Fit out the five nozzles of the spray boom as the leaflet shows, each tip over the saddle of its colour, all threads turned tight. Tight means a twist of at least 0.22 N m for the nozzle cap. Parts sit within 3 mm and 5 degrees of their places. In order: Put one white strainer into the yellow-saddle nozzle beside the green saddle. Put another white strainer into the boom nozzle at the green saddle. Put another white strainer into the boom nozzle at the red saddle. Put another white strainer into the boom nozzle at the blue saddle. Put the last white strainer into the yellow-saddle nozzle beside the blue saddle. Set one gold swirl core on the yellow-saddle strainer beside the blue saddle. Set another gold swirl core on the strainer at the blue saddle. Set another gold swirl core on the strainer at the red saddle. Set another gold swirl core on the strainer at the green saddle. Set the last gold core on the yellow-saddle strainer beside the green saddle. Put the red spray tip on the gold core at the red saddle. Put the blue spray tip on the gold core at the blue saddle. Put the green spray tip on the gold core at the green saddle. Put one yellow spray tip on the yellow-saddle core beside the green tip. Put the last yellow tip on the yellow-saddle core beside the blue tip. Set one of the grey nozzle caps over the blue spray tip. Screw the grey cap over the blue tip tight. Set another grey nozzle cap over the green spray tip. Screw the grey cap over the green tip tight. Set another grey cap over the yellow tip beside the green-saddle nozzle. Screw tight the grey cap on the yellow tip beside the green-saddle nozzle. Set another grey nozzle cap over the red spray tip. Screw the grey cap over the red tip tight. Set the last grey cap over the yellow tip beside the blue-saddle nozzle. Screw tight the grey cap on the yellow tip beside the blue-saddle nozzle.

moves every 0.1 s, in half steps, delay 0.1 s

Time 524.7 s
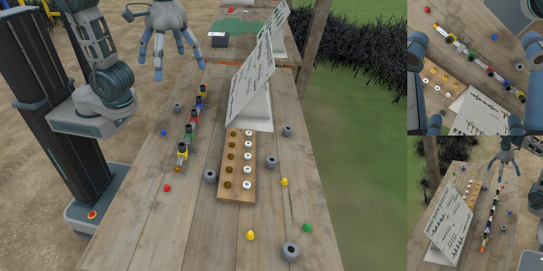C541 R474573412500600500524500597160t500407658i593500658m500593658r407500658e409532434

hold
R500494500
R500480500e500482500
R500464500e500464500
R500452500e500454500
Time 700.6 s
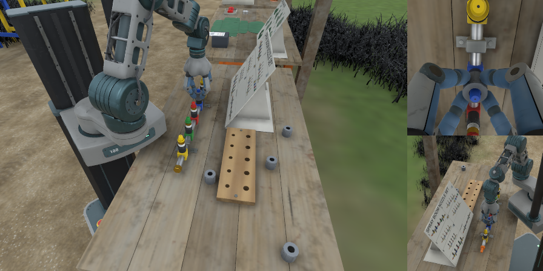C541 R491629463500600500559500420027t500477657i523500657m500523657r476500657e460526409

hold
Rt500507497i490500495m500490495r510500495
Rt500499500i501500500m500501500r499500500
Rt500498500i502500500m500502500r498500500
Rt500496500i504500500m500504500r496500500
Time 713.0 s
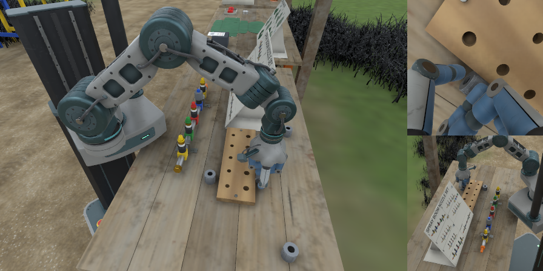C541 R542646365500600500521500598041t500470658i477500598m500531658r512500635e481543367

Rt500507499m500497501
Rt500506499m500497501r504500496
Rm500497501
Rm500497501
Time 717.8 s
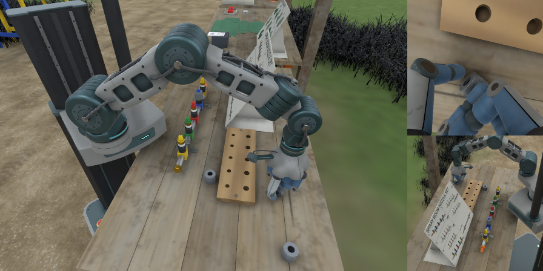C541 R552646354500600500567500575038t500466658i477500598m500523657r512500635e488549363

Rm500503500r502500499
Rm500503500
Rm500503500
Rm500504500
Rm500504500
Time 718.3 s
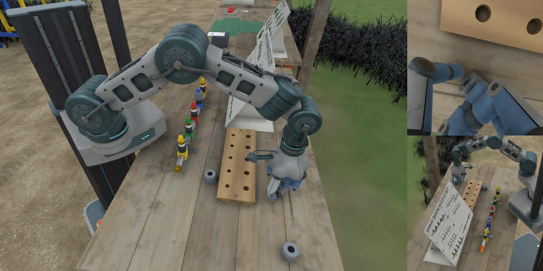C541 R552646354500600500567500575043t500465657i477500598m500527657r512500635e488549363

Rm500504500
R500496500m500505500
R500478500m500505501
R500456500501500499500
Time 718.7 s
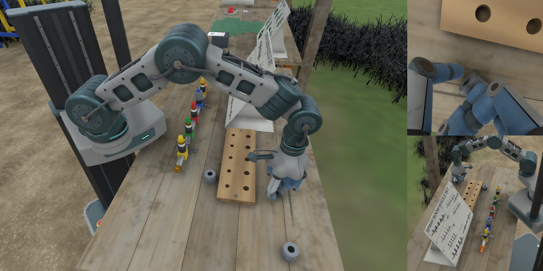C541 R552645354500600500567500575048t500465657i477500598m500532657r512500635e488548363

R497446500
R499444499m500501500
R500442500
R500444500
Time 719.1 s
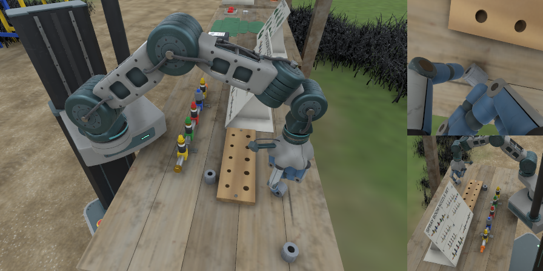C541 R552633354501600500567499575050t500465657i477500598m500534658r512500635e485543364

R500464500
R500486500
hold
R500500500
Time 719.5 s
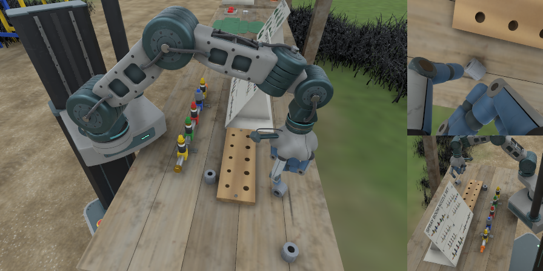C541 R552629354500600500567500575050t500465657i477500598m500534658r512500635e484542364

hold
R500502497503508497500
R496504496509520495500
R492504491512530492500
R490504490514532492500
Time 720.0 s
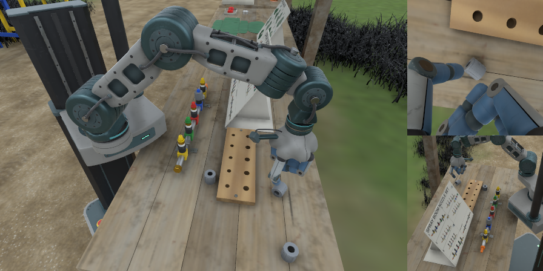C541 R552629353503600504573495568050t500465657i477500598m500534658r512500635e482541361

R492504491516532491500
R492504488517532492500
R492504488517534492500
R493504490517532492500
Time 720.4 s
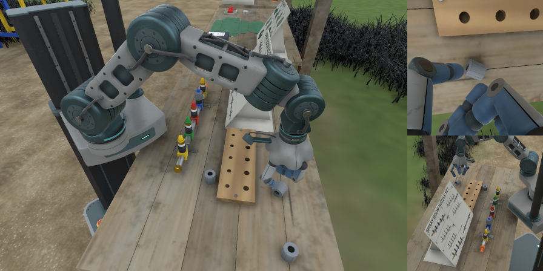C541 R550630351511599513586484548050t500465657i477500598m500534658r512500635e477539356

R492506491517532495500
R490504490519532496500
R492506491520532495500
R492506488520532495500
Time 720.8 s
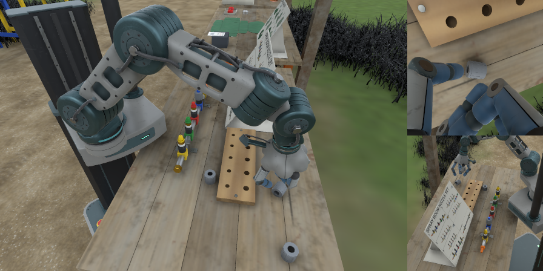C541 R549631350518596521594477524050t500465657i477500598m500534658r512500635e474539351

R492506488520530498500
R492504491520530498500
R493506493523530498500
R490506490523530498500
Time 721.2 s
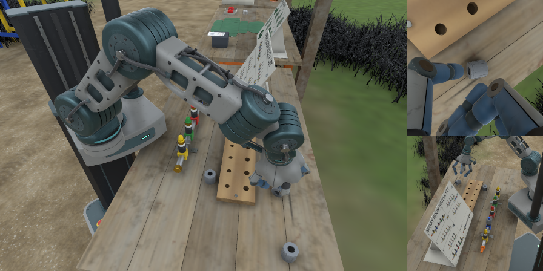C541 R548632348526592530596473499050t500465657i477500598m500534658r512500635e471539346

R492506488523528501500e487512471
R493504490523528501500e487514471
R492504491523528501500
R492506491524528502500
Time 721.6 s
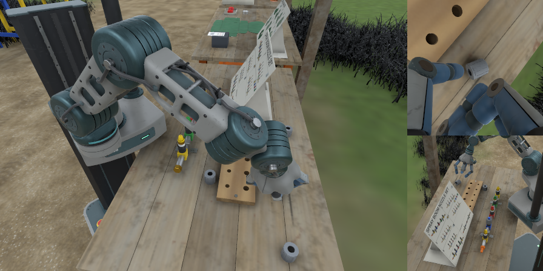C541 R546633347532587537594475478050t500465657i477500598m500534658r512500635e469541342

R493506490524528502500
R493506490527528502500
R492506491527526502500
R492506491525524504500
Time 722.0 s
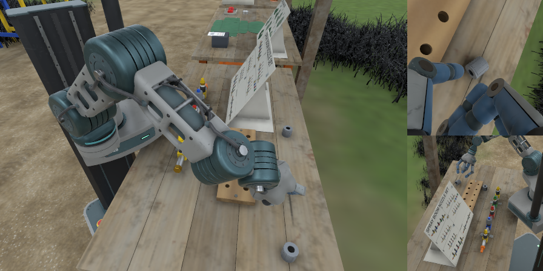C541 R545634345540580546586484452050t500465657i477500598m500534658r512500635e467544336

R492506491527524505500
R492506491527524505500
R495506491523520503500
hold
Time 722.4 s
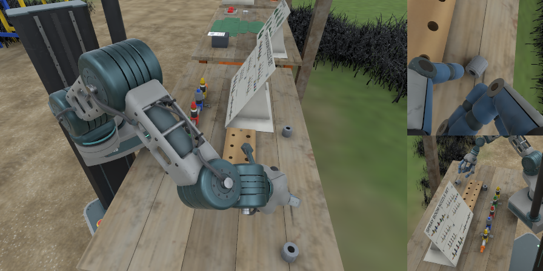C541 R543635343546572552577497436050t500465657i477500598m500534658r512500635e466547330

hold
R501498501500500500500
hold
R500500500
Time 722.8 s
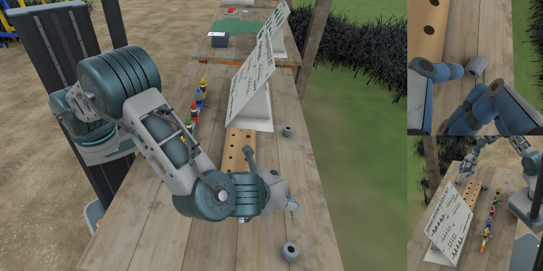C541 R544635343547571553575500434050t500465657i477500598m500534658r512500635e466548330

Rt500502500m500498500
hold
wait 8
R510516513
R521532525
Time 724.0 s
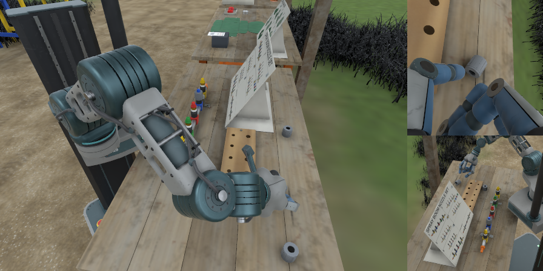C541 R544636343547571553575500434047t500467657i477500598m500533657r512500635e467548330

R527542532
R526540530
R521532525
R515524519
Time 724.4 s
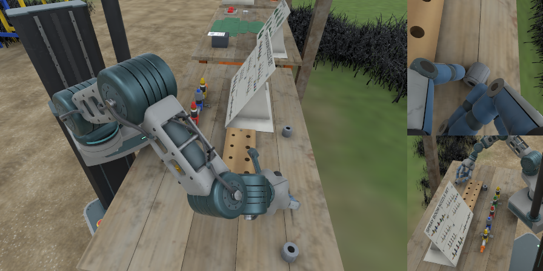C541 R549644350546571554576500435047t500467657i477500598m500533657r512500635e473552332

R508514509
hold
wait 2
Rt500505501m500497501
hold
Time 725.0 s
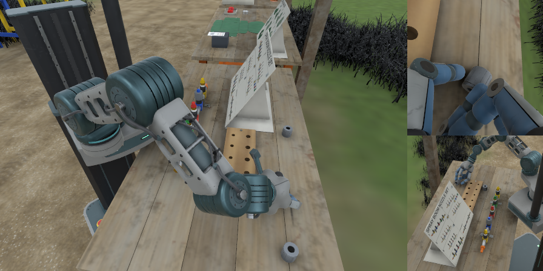C541 R550646351547571553575500434046t500467657i477500598m500533658r512500635e474553333

Rt500506501m500497501
Rt500505499m500497500
Rt500504499m500496500
Rm500495499
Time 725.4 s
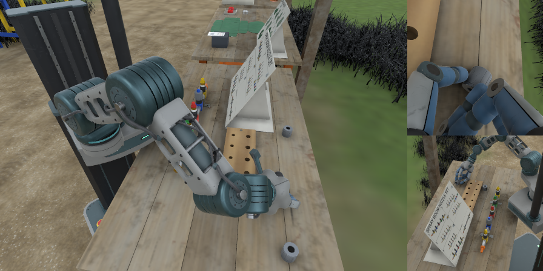C541 R550646351547571553575500434035t500474658i477500598m500529658r512500635e474553333

Rt500501500m500495499
Rm500495499
hold
Rm500496500
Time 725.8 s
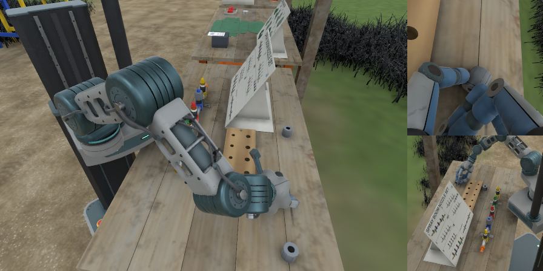C541 R550646351547571553575500434031t500475658i477500598m500525658r512500635e474553333

Rt500502500m500496500
Rt500503499m500495499
Rt500504499m500494498
R501496501t500504498
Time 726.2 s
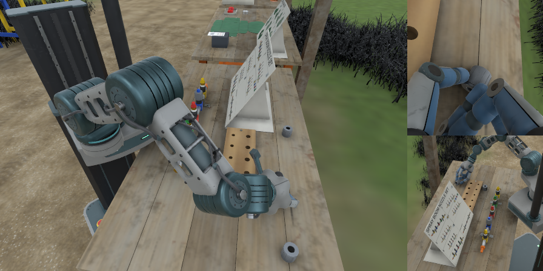C541 R550646351547571553575500434030t500475658i477500598m500524659r512500635e474553333

R501488501500500503500
R501476501
R500464500
R500458500
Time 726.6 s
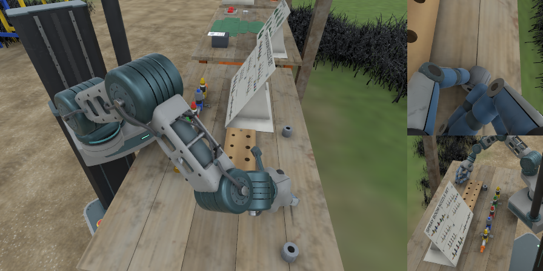C541 R550642351546571553575500434029t500476657i477500598m500524659r512500635e473551334

R500456500
R500464500
hold
hold
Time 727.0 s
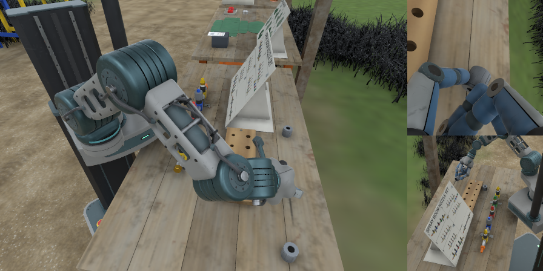C541 R550634351546571553575500434029t500476657i477500598m500524659r512500635e471547335

hold
hold
R500500503486496500500
R501500504472492499500
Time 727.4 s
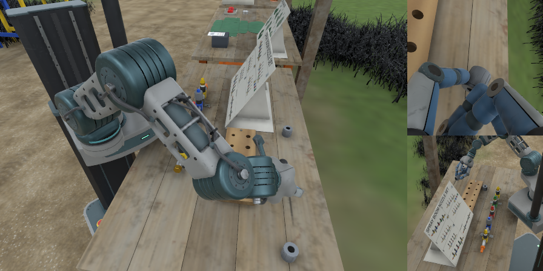C541 R550635351546572553576500434029t500476657i477500598m500524659r512500635e471546336

R501498507463490499500
R501498504462490500500
R500500503462488503500
R500500506463488505500
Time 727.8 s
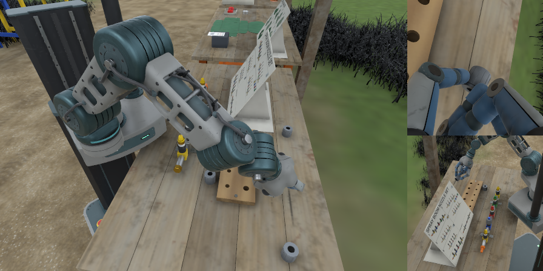C541 R551635351543583536580484442029t500476657i477500598m500524659r512500635e470538346

R500500506463488505500
R501500504463488505500
R501500504463488505500
R501500507464488506500
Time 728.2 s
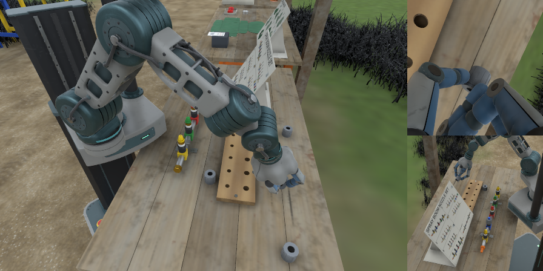C541 R551635352538591517585472456029t500476657i477500598m500524659r512500635e470533355

R500500506463488507500
R501502507463488507500
R503502506464488509500
R501502507464488512500
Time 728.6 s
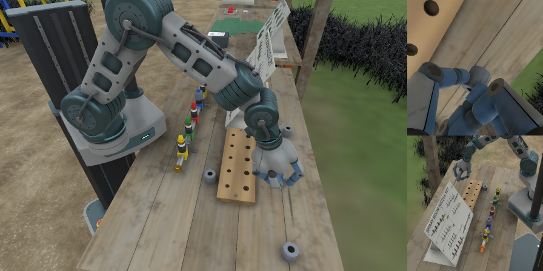C541 R551636353534594497590467472029t500476657i477500598m500524659r512500635e472531365

R500500506464488512500
R500502506464488512500
R501502504464488512500
R503504506466488513500
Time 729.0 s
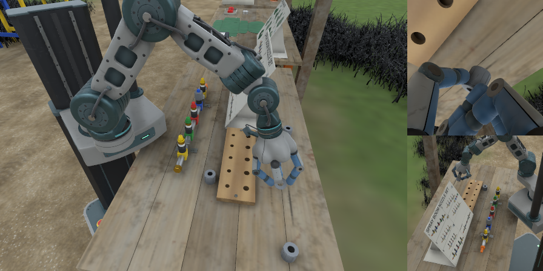C541 R550636353528593476594469488029t500476657i477500598m500524659r512500635e477531374

R503504509466488513500
R501504507466488516500
R501502504466488516500
R501504504466490516500
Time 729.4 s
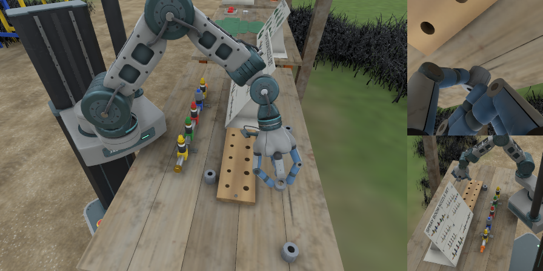C541 R551636353522587457597477503029t500476657i477500598m500524659r512500635e484534384

R500504506467490517500
R501504507467490517500
R503504506467490517500e537542551
R501508504470492518500
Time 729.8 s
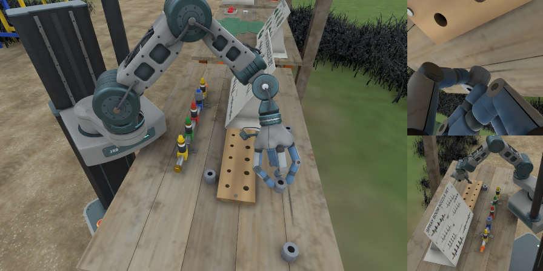C541 R551636354516577439599491515029t500476657i477500598m500524659r512500635e491541395

R500524503481494512500
R499540501491498505500
R500538500
R500526500
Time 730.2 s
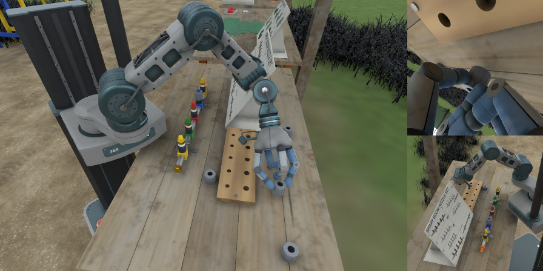C541 R551641354513571431598500518029t500476657i477500598m500524659r512500635e496547399

R500512500
hold
hold
Rt500496499m500503500
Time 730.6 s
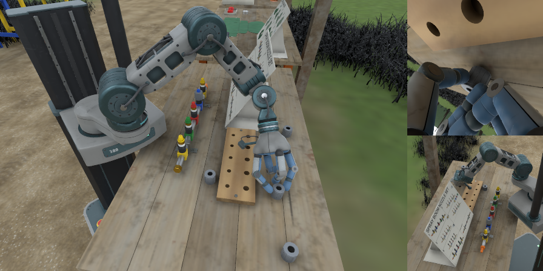C541 R551644354513571430598500518029t500476657i477500598m500524659r512500635e497549400

hold
Rt500496498
Rt500494499m500503499
Rt500493501m500503499
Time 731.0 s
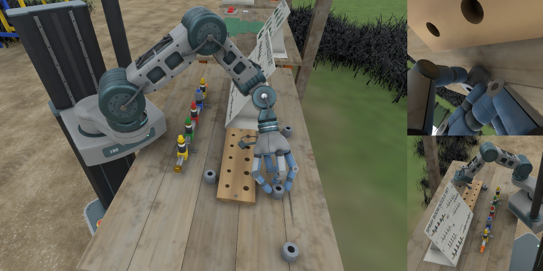C541 R551644354513571430598500518037t500471655i477500598m500527659r512500635e497549400

Rm500503499
Rm500503499
Rt500499501m500503499
Rm500504500
Rm500505500
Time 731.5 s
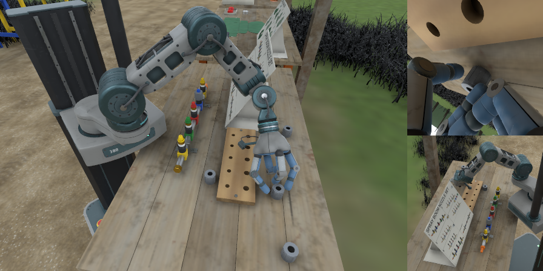C541 R551644354513571430598500518047t500465657i477500598m500531657r512500635e497549400

hold
Rm500502500
hold
R500488500
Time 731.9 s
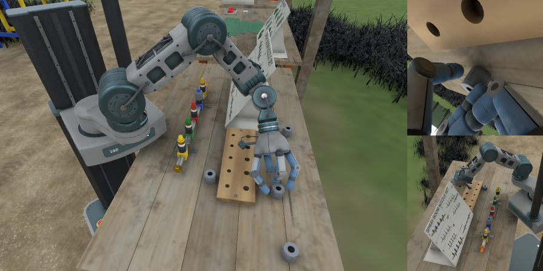C541 R551644354513571430598500518051t500465658i477500598m500535657r512500635e497549400

R500468500
R497452500
R499446501
R500454497508500500500
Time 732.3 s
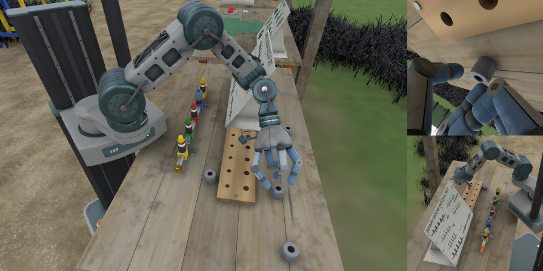C541 R550636354513571431598500519051t500465658i477500598m500535657r512500635e494544399

R500472494524500505500
R500484489538500508500
R502488490544500508500
R503488492545500507500
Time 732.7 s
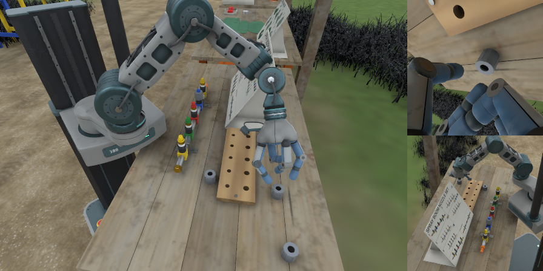C541 R551632353509585448598500519051t500465658i477500598m500535657r512500635e488537389

R502490493545500507500
R503490492545500507500
R502490490545500507500
R502490490545500507500
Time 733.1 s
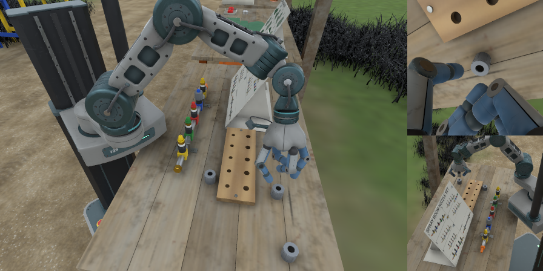C541 R551630353504597476598500518051t500465658i477500598m500535657r512500635e485535376

R502490490545500507500
R502492490537500507500
hold
hold
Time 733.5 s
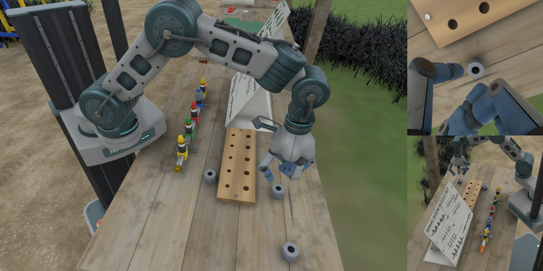C541 R551628351500600499598500518051t500465658i477500598m500535657r512500635e485537366

hold
hold
hold
hold
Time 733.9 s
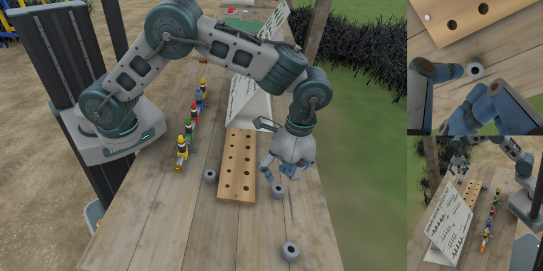C541 R551628352500600499598500518051t500465658i477500598m500535657r512500635e485537366

Rt500504500i537500552m500497500r457500522
Ri551500558
Rt500503500i550500552r464500516
Ri536500523
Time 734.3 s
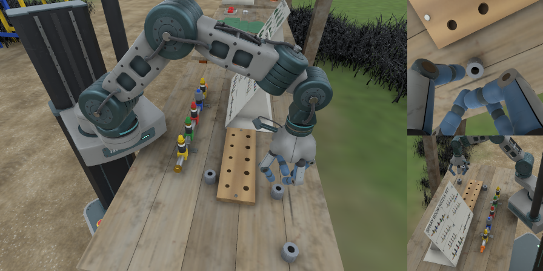C541 R551629352500600499598500518044t500469658i515500650m500532657r474500656e485537366

Ri517500507
hold
hold
R500520500
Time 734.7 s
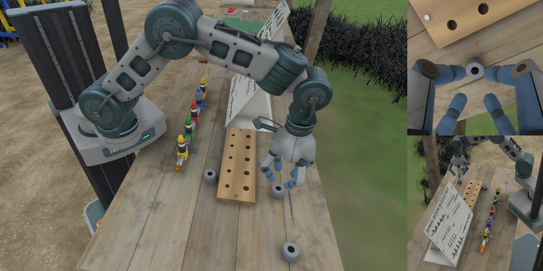C541 R551629352500600499598500518044t500469658i531500657m500532657r469500658e485537366

R497540500
R497560500
R500564500
R500556500
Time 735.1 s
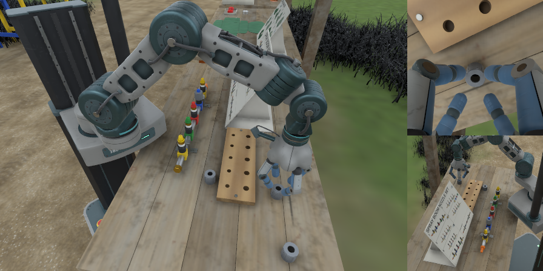C541 R551638352500600499598500518044t500469658i531500657m500532657r469500658e487540365

R499538501
R497518500
hold
hold
